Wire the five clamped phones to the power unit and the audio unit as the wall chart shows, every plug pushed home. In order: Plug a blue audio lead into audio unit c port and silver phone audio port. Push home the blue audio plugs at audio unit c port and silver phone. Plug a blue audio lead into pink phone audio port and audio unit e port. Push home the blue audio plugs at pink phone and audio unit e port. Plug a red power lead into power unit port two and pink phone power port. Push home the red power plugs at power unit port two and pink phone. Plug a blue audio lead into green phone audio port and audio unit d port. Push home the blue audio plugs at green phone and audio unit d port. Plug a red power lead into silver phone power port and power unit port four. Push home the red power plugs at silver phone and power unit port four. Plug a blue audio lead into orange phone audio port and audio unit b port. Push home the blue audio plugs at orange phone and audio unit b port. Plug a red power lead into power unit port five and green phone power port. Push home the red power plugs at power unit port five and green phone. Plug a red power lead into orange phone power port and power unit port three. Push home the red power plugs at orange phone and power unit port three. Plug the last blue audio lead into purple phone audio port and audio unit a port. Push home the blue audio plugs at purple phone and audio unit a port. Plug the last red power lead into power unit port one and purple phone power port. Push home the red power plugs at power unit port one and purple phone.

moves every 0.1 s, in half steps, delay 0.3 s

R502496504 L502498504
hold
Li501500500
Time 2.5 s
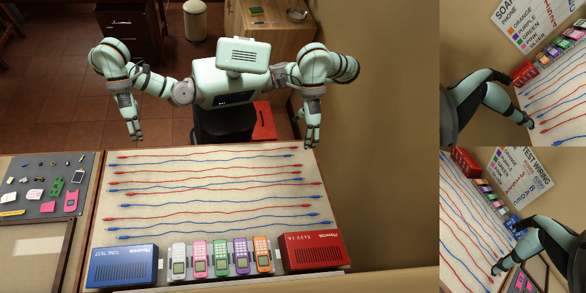C559 R448650356500600500523500403081t513490603i520589604m505590605e407651425 L572645349500600500477500597080t513510603i520411604m505410605e619638410

Lm501500500
Li502500500m502500500
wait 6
Ri501500500
Rm501500500
Ri502500500m502500500
hold
hold
hold
hold
hold
R500492506e502490506 L502490506e497492503
R499478509498500501500e507466521 L501474508498500501500e496470517
R500460511497500499500e508444529 L498458512e493452525
R500448511497500499500e509432527 L499446513497500499500e490444524
R499442509e510428519 L501442508e486444519
R501452502e505436511 L503452501e488450514
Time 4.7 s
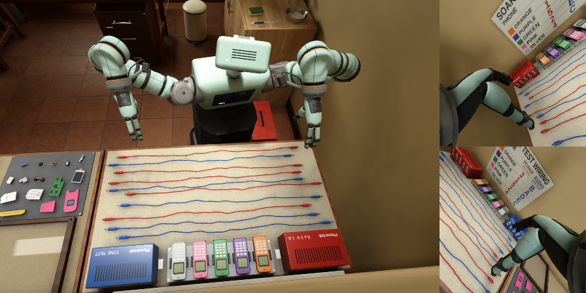C559 R448647356500600500523500403081t513490603i520589604m505590605e409644431 L572642349500600500477500597080t513510603i520411604m505410605e618632414

R501458497e500444506 L503460497e492454512
R504460498e500446506 L503462497e493456509
R503460501e500446506 L503460501e493458509
R502458504e500448506 L502460504e493458509
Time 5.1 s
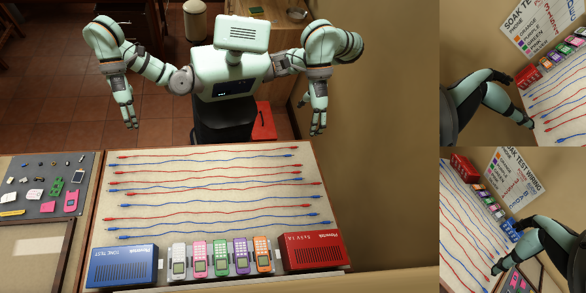C559 R447635358500600499523499403081t513490603i520589604m505590605e410629435 L571630351501600499477501597080t513510603i520411604m505410605e615619419

R501460502e502448504 L501462502e492460508
R502464499500500500500e501448502 L504464498e493462505
R503468497e501450502 L503470497501500502500e495464504
R503476497500500500500e498456501 L503480497e496470502
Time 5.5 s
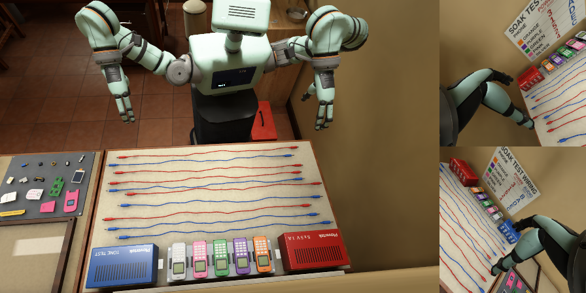C559 R448626357500600499523499403081t513490603i520589604m505590605e411617437 L571621350501600499477501597080t513510603i520411604m505410605e613609421

R504492498 L506494498
R503498501500500500500 L504500500500500500500
R503498501
hold
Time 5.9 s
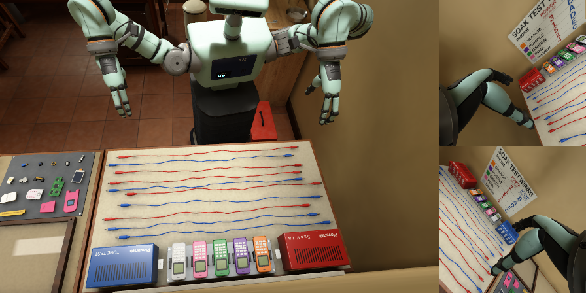C559 R448621356500600500523500403081t513490603i520589604m505590605e410608437 L572616349500600500477500597080t513510603i520411604m505410605e613603422

hold
L500494506
B506497497
B517490491
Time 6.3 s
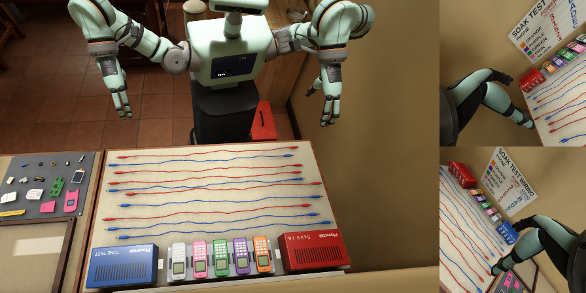C559 R448621355500600500523500403081t513490603i520589604m505590605e410608437 L572617348500600500477500597080t513510603i520411604m505410605e613603422

B528482484
B538476479
B545472475
B549470473
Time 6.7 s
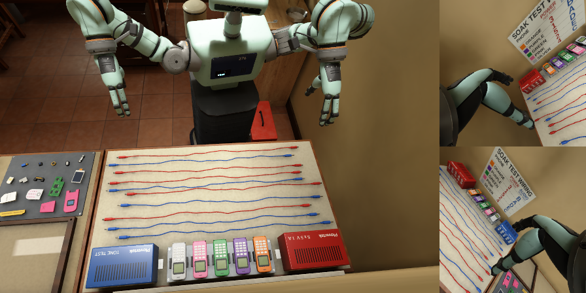C559 R445620354500600499521499402081t513490603i520589604m505590605e407608432 L569616345499600499479501598080t513510603i520411604m505410605e609603412

B548470473
B544473475
B538477479
B528483484
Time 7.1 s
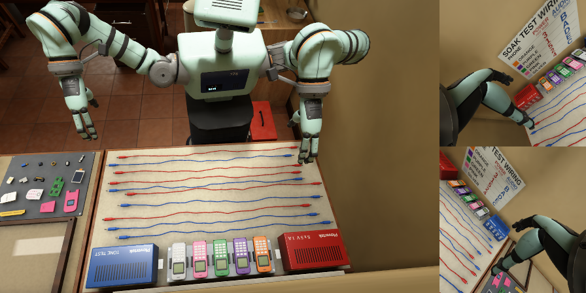C559 R426622334500600500514500401081t513490603i520589604m505590605e396608418 L549617315500600500486500599080t513510603i520411604m505410605e595603382

B516490491
hold
hold
hold
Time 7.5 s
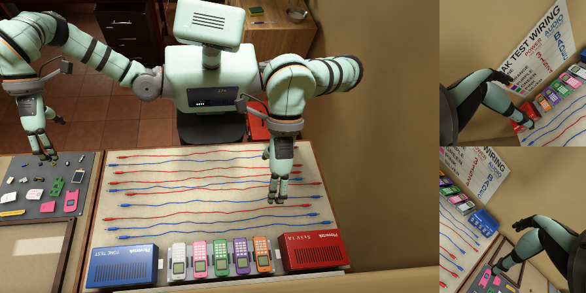C559 R412622323500600500508500400081t513490603i520589604m505590605e388608411 L533617297500600500492500600080t513510603i520411604m505410605e586603364

hold
hold
hold
hold
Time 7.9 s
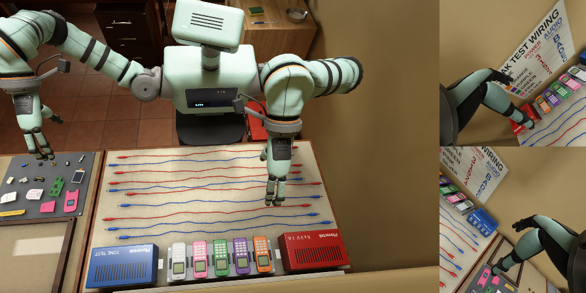C559 R413620326500600499508499400081t513490603i520589604m505590605e388608411 L534616299500600499492501600080t513510603i520411604m505410605e586603364

hold
hold
hold
R501500502
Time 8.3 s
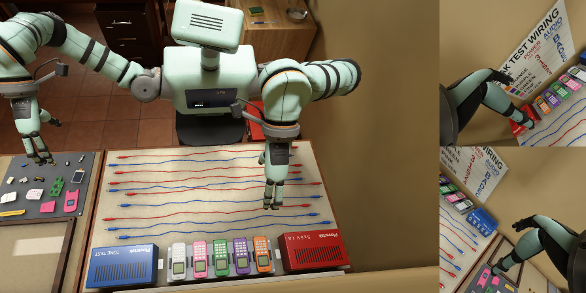C559 R412621323500600500508500400081t513490603i520589604m505590605e388608411 L533617297500600500492500600080t513510603i520411604m505410605e586603364

R492508497500504500500
R478524494501508497500
R468546492501514497500
R461568486501518497500e469538494
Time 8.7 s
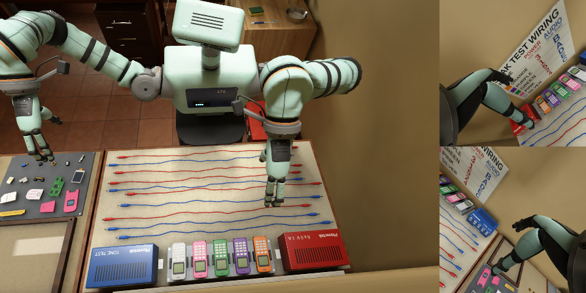C559 R412622324500600500507500400081t513490603i520589604m505590605e388609411 L534616298500600500492500600080t513510603i520411604m505410605e585603364

R467590479503516497500e463550483
R482606473503514497500e462556473
R506614469504508498500e467558462
R534614468e473556451
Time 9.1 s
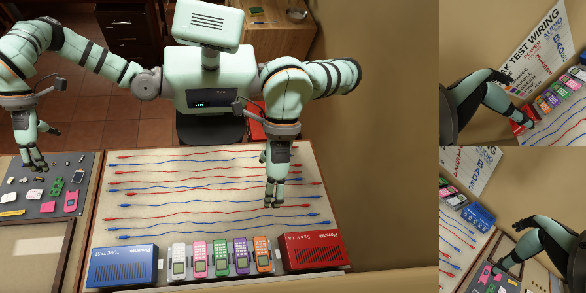C559 R404635321503600501496501400081t513490603i520589604m505590605e381617409 L534616298500600500492500600080t513510603i520411604m505410605e586603364

R557606471499494503500e481550445
R573590478498488505500
R577574487498484505500
R574558495497484503500e501520452
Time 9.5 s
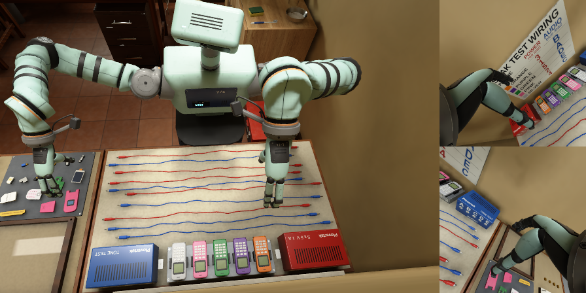C559 R408661313504600503492503400081t513490603i520589604m505590605e375629400 L533617298500600500492500600080t513510603i520411604m505410605e586603364

R561542500496486502500e505510461
R543522504496490502500e504504474
R521510504
R508500503500498500500
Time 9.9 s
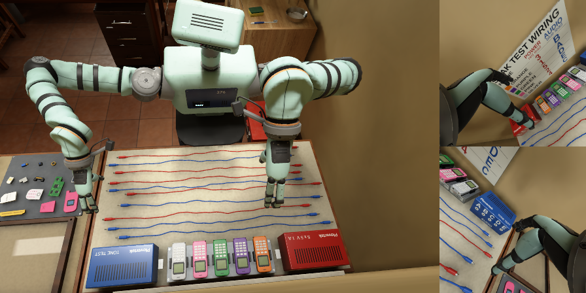C559 R424677310501600501504501400081t513490603i520589604m505590605e375633390 L534616298500600500492500600080t513510603i520411604m505410605e586603364

hold
hold
hold
hold
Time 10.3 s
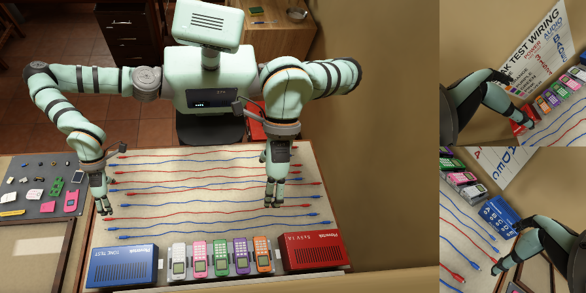C559 R428679310500600500507500400081t513490603i520589604m505590605e375633388 L533616298500600500492500600080t513510603i520411604m505410605e586603364

R502494504
hold
R502494504
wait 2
R504502498t500501500i500496501m500498500 L528524504t500499500i500504501m500502500
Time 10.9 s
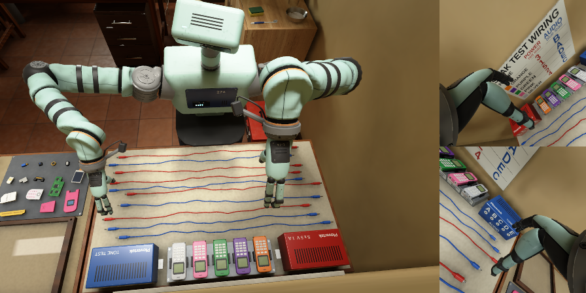C559 R428679310500600500507500400081t513490603i520589604m505590605e375633389 L533616298500600500492500600080t513510603i520411604m505410605e586603364

R504508494t500507501i500490501m500493500 L554554505t500493501i500510501m500507500
R506512489t500512501i500486501m500488500 L571566504t500488501i500514501m500512500
R505514487t500515501i500488500m500488500 L576570505t500485501i500512500m500512500
R502518484t500513500i500489500m500488500 L574574506t500487500i500511500m500512500
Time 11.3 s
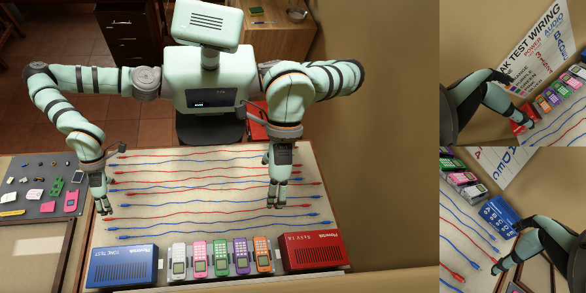C559 R428680309500600500507500400081t513492604i520584605m505587605e375634387 L539623298500600499492501600080t513508604i520416605m505413605e593606365

R501522482t500512500i500489500m500488500 L574574506t500488500i500511500m500512500
R501524482t500512500i500489500m500488500 L574572506t500487500i500511500m500512500
R503524481t500512500i500488500m500488500 L574572506t500488500i500512500m500512500
R504524479t500511500m500488500 L574574506t500490500m500512500
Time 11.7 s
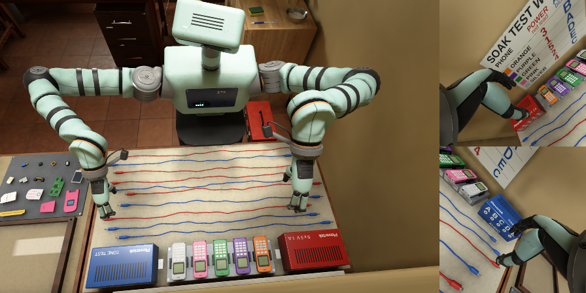C559 R428685305500600501507501400050t513508605i520569606m505572605e376636384 L556640298500600499492501600049t513492605i520431606m505428605e609616369

R504524479498500501500t500509500i500494500m500495500 L574574506t500492500i500506500m500505500
R502524480t500503500i500496500m500495500 L573572504t500497500i500504500m500505500
R500524480t500500499i500498500m500499500 L573572504i500501500m500501500
R503524481t501509497i499494498m500494498 L574574506t501491497i499506498m500506498
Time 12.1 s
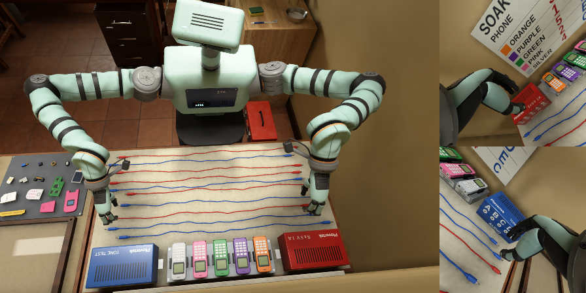C559 R429691300500600500507500400024t513521605i520557606m505558605e377639379 L572657299500600500492500600024t513479605i520443606m505442605e621626377

R503524481t500502500i500499500m500498500 L572574506t500498500i500501500m500502500
R502526484t500507499i500496499m500496499 L571572504t500492498i500505499m500504499
R502526488t501516495i499492498m500492497 L573572504t501484494i499508497m500508497
R501524491t500498500i500502500m500501500 L573574504t500502500i500498500m500499500
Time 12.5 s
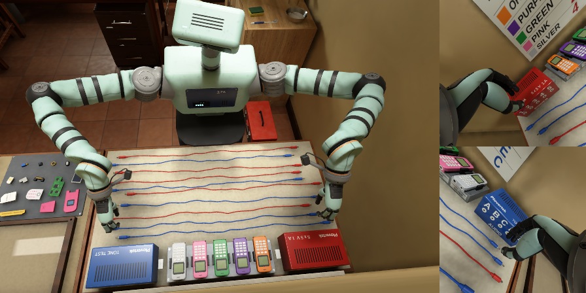C559 R429697295500600500507500400014t513526603i519552605m505554604e378642374 L588674299500600500492500600014t513474603i519447605m505446604e628634385

R500522494t500493502 L571574504t499507502
R501520497m500505502 L568574506m500495502
R500518500 L559574505500500500500
R499514503 L538566503
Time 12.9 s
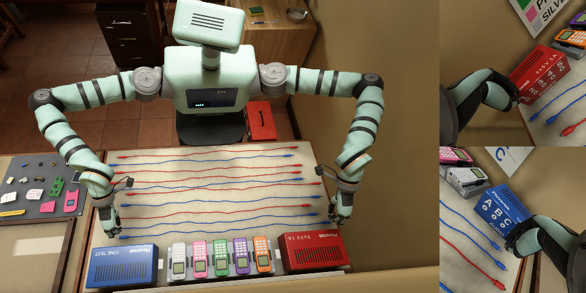C559 R429704293500600500507500400011t513529603i519552605m505553604e379645371 L605692300500600500493500600010t513471603i519448604m505447604e632639392

R498510501 L516552502e498510490
Re504498494 L505528502e498504490
hold
hold
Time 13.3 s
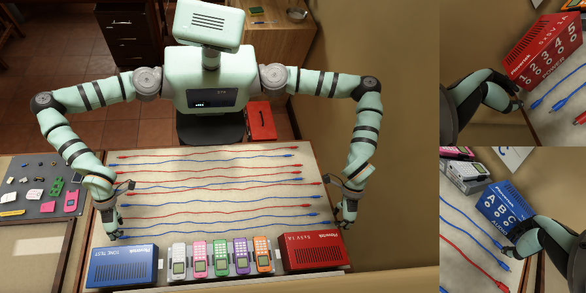C559 R430707292500600500507500400018t513524605i520554605m505555605e379647370 L614707300500600500493500600017t512476604i520445605m505445605e633643392

hold
hold
hold
L499496503
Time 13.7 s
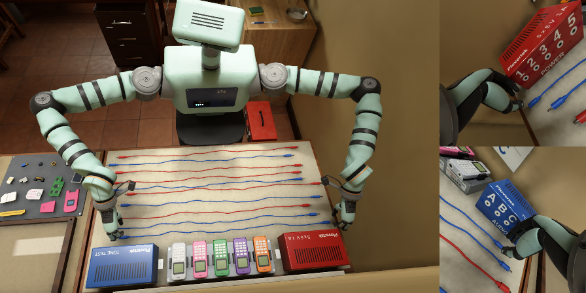C559 R429708292500600500507500400018t513524605i520555605m505555605e379646370 L614708300500600500493500600017t512476604i520445605m505445605e633643392

R499498503 L497494503
hold
hold
hold
Rt501514498i498513500m498514500
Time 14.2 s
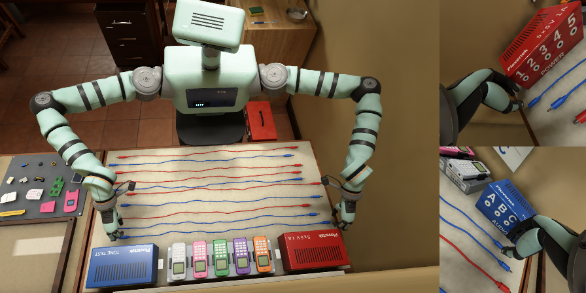C559 R429708292500600500507500400018t513524605i520555605m505555605e379646370 L614707300500600500493500600017t512476604i520445605m505445605e633643392

Ri498515500
Rm498512500
hold
Rm500502500
hold
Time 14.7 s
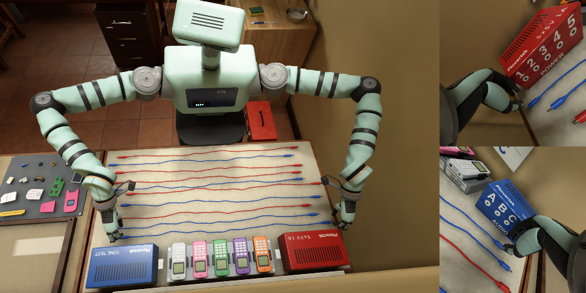C559 R429708292500600500507500400019t514535603i518566605m504566605e379646370 L614708300500600500493500600017t512476604i520445605m505445605e633643392

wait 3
R497518499500502500500 L497518503
R496538495 L495540504
R497542497 L494548502
R498540501 L494548502
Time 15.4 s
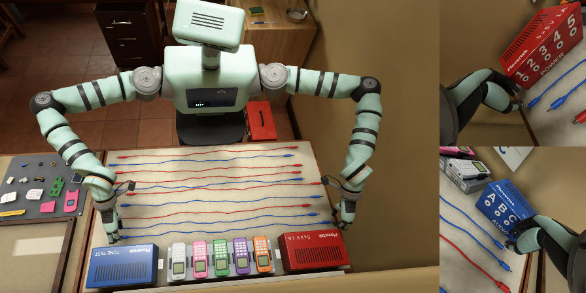C559 R429708292500600500507500400019t514538603i518569605m503569605e379647370 L614708300500600500493500600017t512476604i520445605m505445605e633644392

R499536503 L497540503
R499532503 L499526503499500498500
R499520503 L502512504
hold
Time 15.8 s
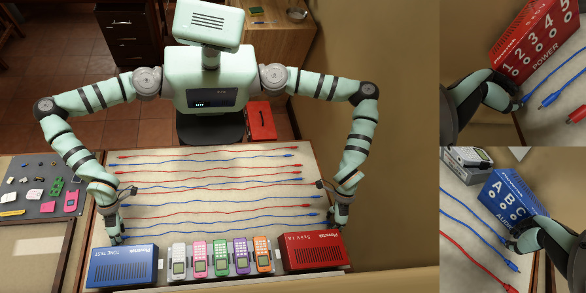C559 R429718291500600500506500400019t514538603i518569605m503569605e380651368 L613719301500600500493500600017t512476604i520445605m505445605e633648389

L499498503
Rm500501500 Lt500501500
Rt499488502i502498500m502498500
Rt498486502i502492500m502492500
